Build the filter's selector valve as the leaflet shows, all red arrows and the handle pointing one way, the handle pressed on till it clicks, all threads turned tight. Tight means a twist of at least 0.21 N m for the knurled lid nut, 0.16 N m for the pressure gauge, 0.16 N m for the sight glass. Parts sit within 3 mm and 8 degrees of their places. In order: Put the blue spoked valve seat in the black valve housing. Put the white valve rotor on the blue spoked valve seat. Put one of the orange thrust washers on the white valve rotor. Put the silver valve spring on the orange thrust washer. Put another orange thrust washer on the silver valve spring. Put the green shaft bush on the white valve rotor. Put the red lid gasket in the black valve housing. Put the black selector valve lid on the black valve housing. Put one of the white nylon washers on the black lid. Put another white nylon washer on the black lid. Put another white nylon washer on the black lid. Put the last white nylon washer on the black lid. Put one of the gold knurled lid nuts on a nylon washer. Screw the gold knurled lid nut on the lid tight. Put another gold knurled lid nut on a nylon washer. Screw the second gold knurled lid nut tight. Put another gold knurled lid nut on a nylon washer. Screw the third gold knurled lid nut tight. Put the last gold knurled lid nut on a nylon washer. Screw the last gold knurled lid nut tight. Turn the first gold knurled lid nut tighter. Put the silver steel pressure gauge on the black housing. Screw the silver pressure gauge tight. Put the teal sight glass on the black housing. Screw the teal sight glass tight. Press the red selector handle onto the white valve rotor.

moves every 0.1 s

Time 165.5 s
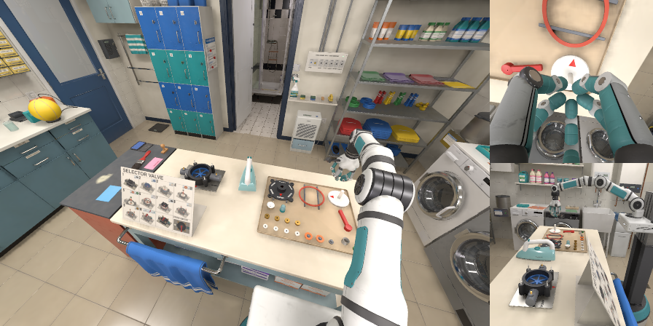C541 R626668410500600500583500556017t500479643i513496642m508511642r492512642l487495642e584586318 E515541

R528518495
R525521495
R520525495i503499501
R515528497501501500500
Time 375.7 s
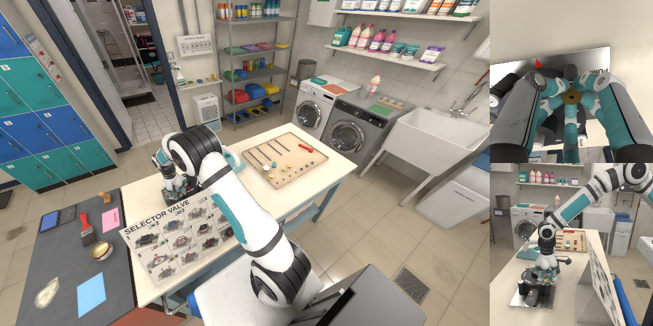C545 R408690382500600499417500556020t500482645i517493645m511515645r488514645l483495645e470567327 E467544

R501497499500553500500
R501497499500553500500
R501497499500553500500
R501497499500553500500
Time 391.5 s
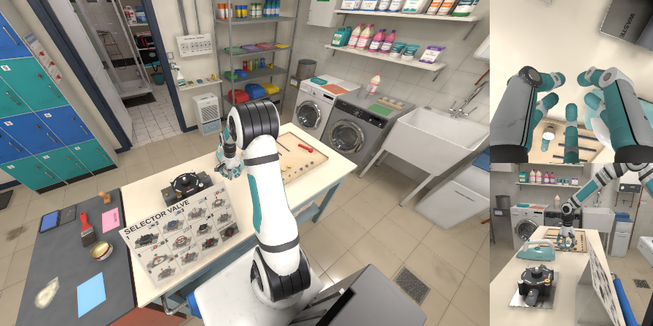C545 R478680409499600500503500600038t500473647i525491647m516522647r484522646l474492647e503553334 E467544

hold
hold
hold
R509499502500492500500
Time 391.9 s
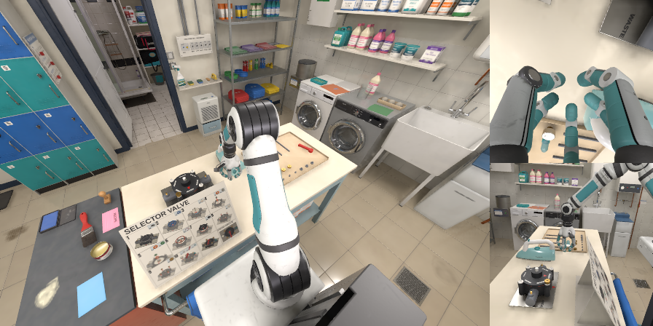C545 R478681409499600500502500600038t500473647i525491647m516522647r484522646l474492647e503554334 E467544

R517500505500484500500
R521501507500481501500
R521501507500481500500
R520500507500481500500
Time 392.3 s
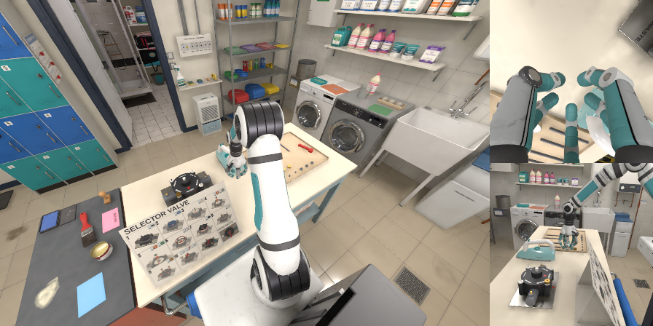C545 R486681412499600499474501597038t500473647i525491647m516522647r484522646l474492647e506554336 E467544

R520500507500481500500
R520500507500481500500
R521501506500481500500
R520501506500481500500
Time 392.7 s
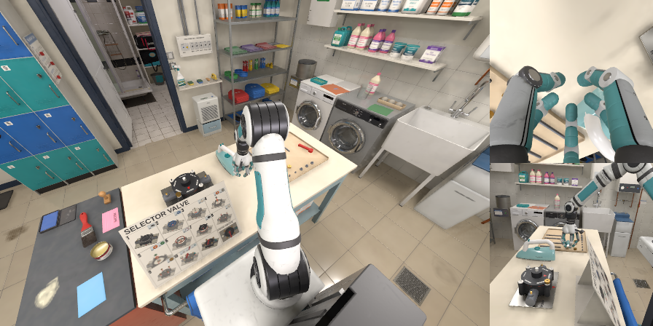C545 R493682415499600499451500587038t500473647i525491647m516522647r484522646l474492647e509555338 E467544

R520501506501481500500
R520501507501480500500
R520501506500481499500
R519501506500481499500
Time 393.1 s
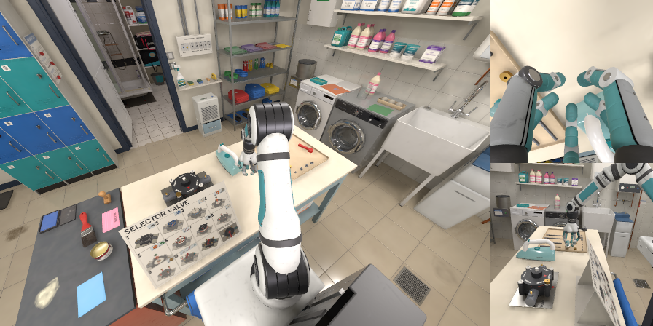C545 R503683419500600499426501567038t500473647i525491647m516522647r484522646l474492647e512557340 E467544

R520501506500481500500
R520501507500481500500
R520501507500481500500
R519502506500481500500
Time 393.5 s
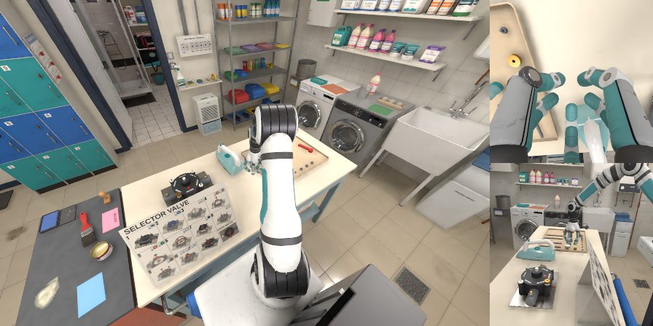C545 R510684421500600498411500546038t500473647i525491647m516522647r484522646l474492647e516558342 E467544

R520502506501481500500
R520503506501481500500
R519503506500481500500
R519503506500481500500
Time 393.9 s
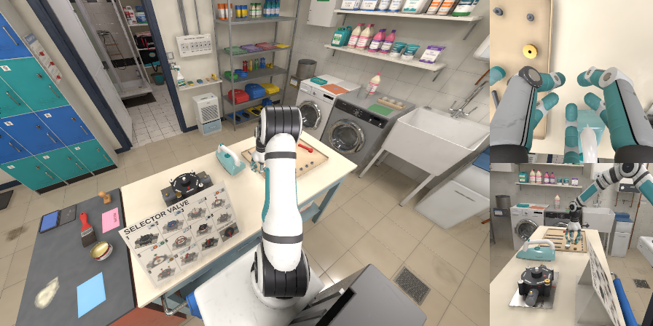C545 R519685425500600499401500515038t500473647i525491647m516522647r484522646l474492647e519561344 E467544

R519504506500481499500
R520505506500481499500
R520505506501481500500
R522508506501481500500
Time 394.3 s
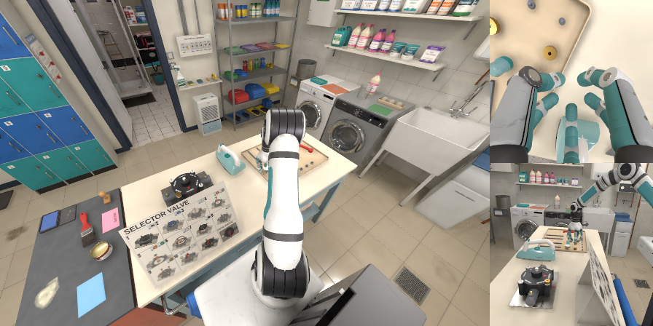C545 R527688428500600499400500490038t500473647i525491647m516522647r484522646l474492647e523564347 E467544

R524511508500481500500
R526520509500483500500
R525528508500486500500
R516528504500491500500
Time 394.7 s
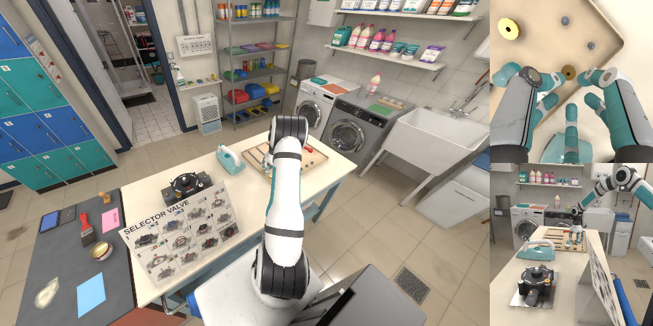C545 R538698432500600498407499464038t500473647i525491647m516522647r484522646l474492647e528571352 E467544

R506522501
R501512500
R500504499501500499500
hold
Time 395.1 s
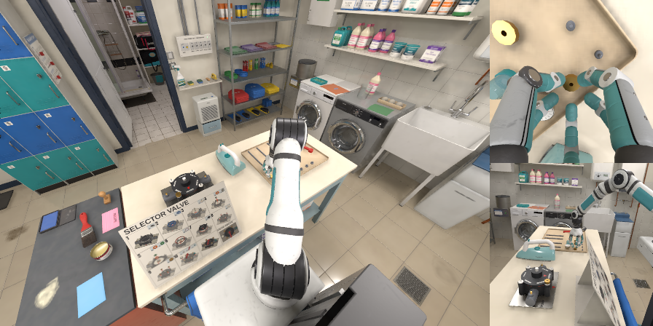C545 R539703432501600499407500462038t500473647i525491647m516522647r484522646l474492647e529576355 E467544

hold
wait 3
R500498498
hold
hold
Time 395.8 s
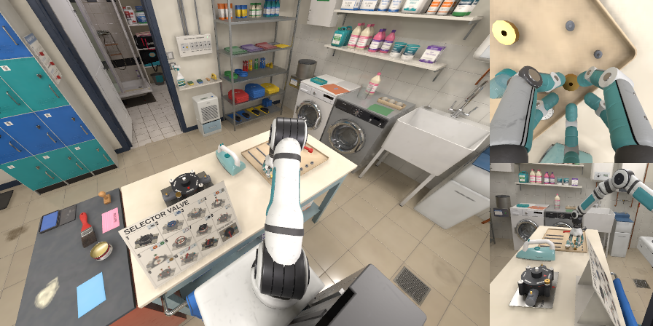C545 R539702432501600499407500462038t500473647i525491647m516522647r484522646l474492647e529575355 E467544

R499499499
hold
R500503499
R500509499
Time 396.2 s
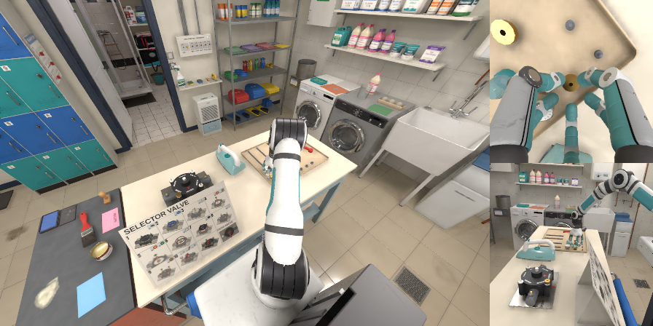C545 R539703432501600499407500462038t500473647i525491647m516522647r484522646l474492647e529575355 E467544

R500514499
R500516499
R500513499
hold
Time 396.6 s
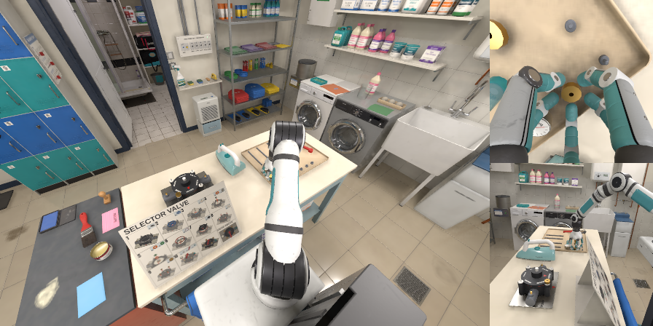C545 R539710432501600499407500462037t500473647i525491647m516521647r484522646l475492647e529579357 E467544

hold
Rl499500500
hold
Rt500504500i497501500m498498500r502497500l504502500
Rt500505500i496502500m497496500r502496500l505502500
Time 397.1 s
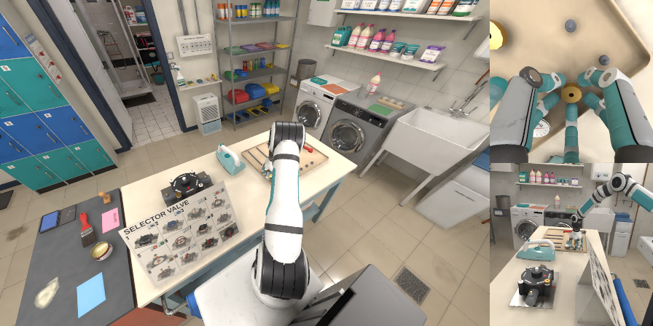C545 R539710432501600499407500462036t500474647i525492647m515521646r485522646l475492647e529580357 E467544

Rt500506500i495502500r502496500l505502500
R500499499t500505500i495502500m497496500r503496500l505502500
Ri495501500m498497500r503496500
Rt500506497i492502496m495493496r505494496l509503496
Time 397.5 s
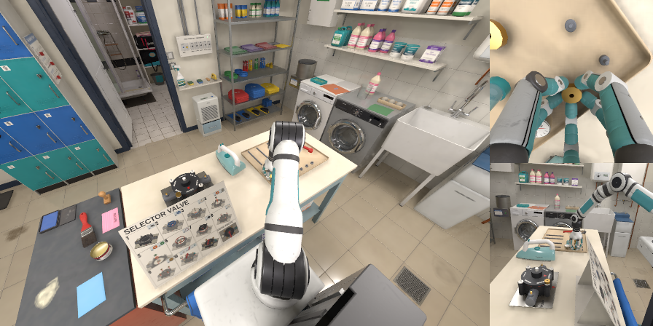C545 R539710432501600499407500462025t500480647i520494647m512517647r488517647l481494647e529580357 E467544

Rt500510494i486504492m491488492r509489492l515504491
Rt500510495i487504493r508490493l513504493
Rt500508496i489504494m493490494r507491495l511503494
Rt500510495i487506492m491488492r508489493l514504492
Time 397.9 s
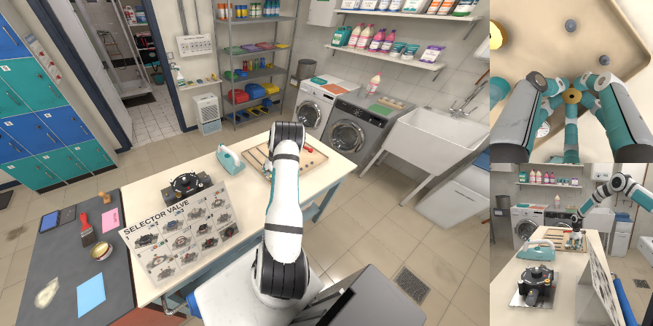C545 R539710432501600499407500462022t500482646i518493646m511515646r488516645l482495646e529580357 E467544

Ri486506492m491487492r509488493
hold
Rr509488492
R500494499
R500486499
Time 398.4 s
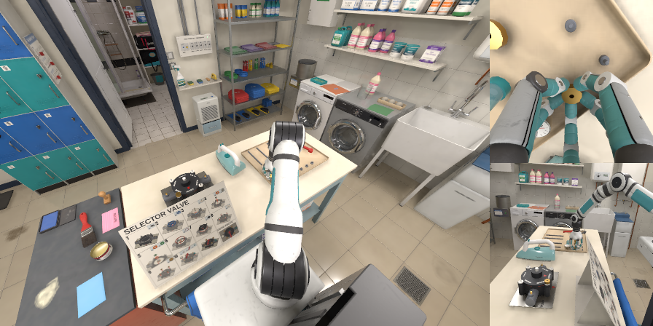C545 R539710432501600499407500462021t500482646i518494646m511515646r488515646l483495646e529579357 E467544

R498475498500499500500
R494464496500497500500
R487457494500493500500
R478457492500489500500
